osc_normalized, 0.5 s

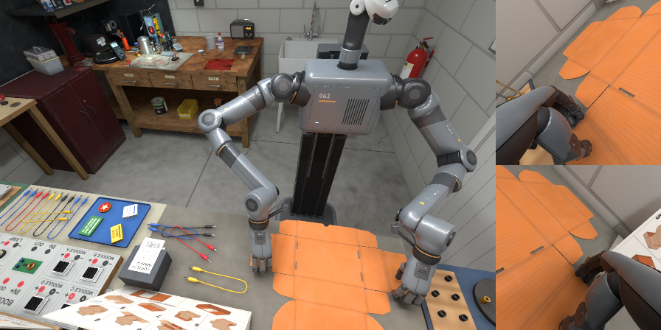R 550 -228 23, -13 -2 -99, 98 17 -13, 73, tips 17 2 123, 28 92 125, 6 92 125, -17 92 121. L 585 200 20, -12 3 -99, -96 25 13, 34, tips 17 -22 123, 26 -73 125, 6 -71 124, -15 -72 121. Base. Camera 920 -190 831, -70 -15 -70, -16 99 -4

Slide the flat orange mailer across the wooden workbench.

[-0.085, -0.037, 0.219, 0.018, -0.056, 0.081, -0.49, 0.000, 0.000, 0.000, -0.001, -0.005, -0.004, 0.000, -0.002, -0.008, 0.000, 0.000, 0.000, -0.208, -0.021, 0.197, -0.019, -0.082, 0.015, 0.33, 0.000, 0.000, 0.000, -0.003, -0.002, -0.007, 0.000, 0.000, 0.000, 0.000, 0.000, 0.000, 0.000, 0.000, 0.000]
